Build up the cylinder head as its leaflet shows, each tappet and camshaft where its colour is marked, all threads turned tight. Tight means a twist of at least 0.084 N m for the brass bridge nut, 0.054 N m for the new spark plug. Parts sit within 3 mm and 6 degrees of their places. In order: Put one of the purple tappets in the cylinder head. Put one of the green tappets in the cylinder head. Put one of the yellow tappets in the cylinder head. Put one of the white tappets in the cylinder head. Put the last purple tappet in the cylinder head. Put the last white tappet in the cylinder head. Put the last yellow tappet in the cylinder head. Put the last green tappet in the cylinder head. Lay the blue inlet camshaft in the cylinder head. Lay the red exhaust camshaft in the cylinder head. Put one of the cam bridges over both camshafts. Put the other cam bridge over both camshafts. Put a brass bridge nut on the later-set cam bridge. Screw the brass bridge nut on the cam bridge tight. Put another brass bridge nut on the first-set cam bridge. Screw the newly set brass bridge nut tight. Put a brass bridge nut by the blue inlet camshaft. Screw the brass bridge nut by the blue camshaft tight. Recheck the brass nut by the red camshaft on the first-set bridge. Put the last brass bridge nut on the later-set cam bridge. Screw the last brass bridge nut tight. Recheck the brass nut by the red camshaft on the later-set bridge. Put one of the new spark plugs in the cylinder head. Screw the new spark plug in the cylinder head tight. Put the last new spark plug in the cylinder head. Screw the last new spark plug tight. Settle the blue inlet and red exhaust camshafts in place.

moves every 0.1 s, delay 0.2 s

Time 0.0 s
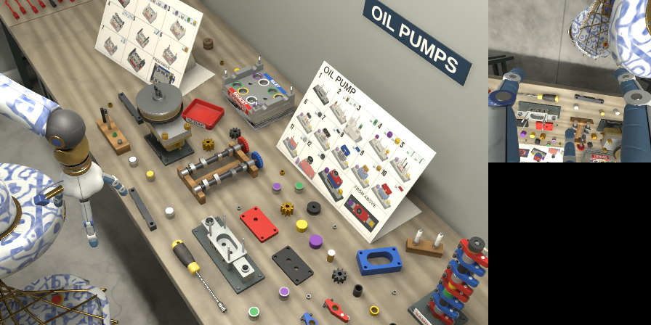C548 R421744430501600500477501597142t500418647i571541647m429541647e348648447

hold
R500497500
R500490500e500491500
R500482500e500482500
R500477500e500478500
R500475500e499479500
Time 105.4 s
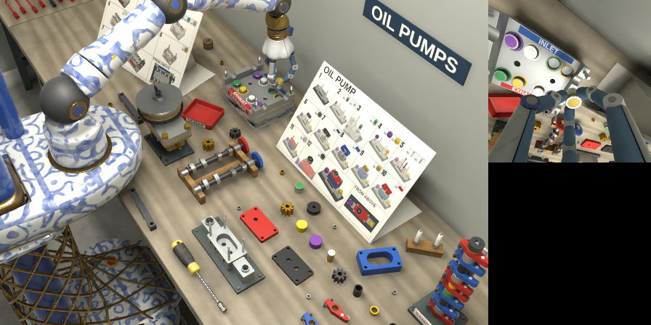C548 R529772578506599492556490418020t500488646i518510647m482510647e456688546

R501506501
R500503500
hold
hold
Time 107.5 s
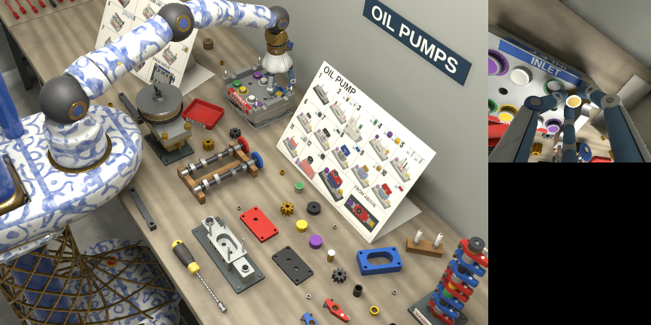C548 R530788582507599491554489417020t500488648i518511649m481510649e458701548

hold
Rt500493500i502501500m498501500
Rt500494498i504502500m496502500
Rt500494498i505503500m495503500
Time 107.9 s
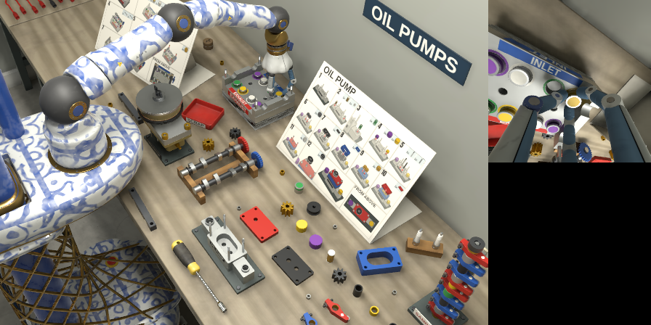C548 R530789582507599491554489417019t500488648i518510648m482510648e458702548

Rt500494499
Rt500498501i503503501m501500500
Rt500501502i500502502
Ri498502502m503498501
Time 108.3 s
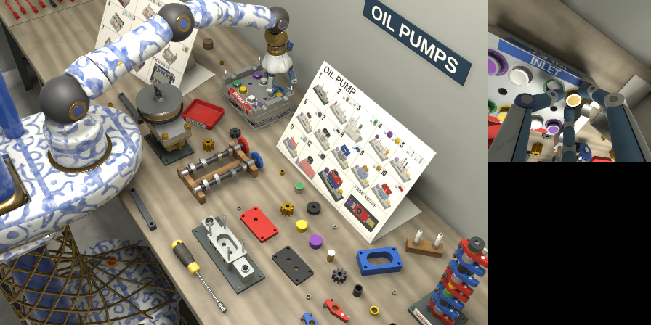C548 R530789582507599491554489417029t500481646i521512648m477512648e458702548

Ri495501501m502499500
Ri493500500
Ri492499498
Ri493499497
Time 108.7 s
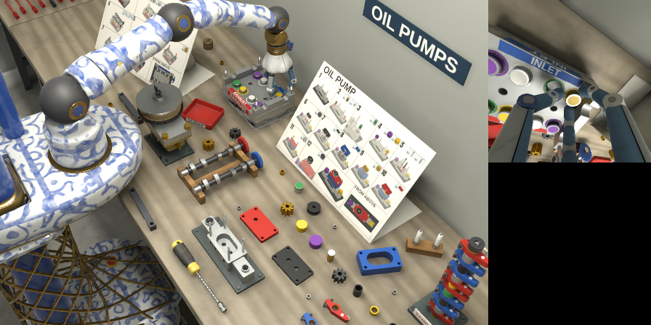C548 R530789582507599491554489417028t500482647i521512649m479511649e458702548

Ri498500498
R500499500i502501499
R500493500i504501499m502500500
R499484499i505501499m503500499
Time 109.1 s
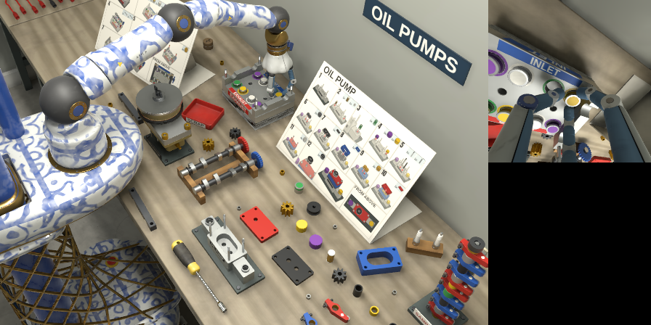C548 R530789582507599491554489417025t500482648i517511648m479511648e458702548

R497474495i503500499m501500499
R495467489t500501500i501500500m499501499
R490469474500501500500t500502499
R485476458501502501500m498501500
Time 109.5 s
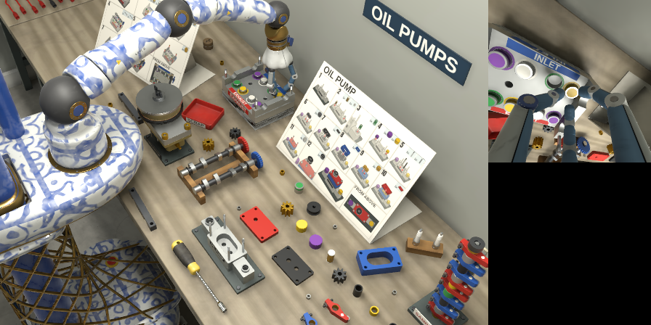C548 R529782581507599491554489417026t500482648i522512647m481511648e457696548

R485483446501502501500
R489490441501503501500
R495495439502504502500i500500499m499501499
R500499439502504502500
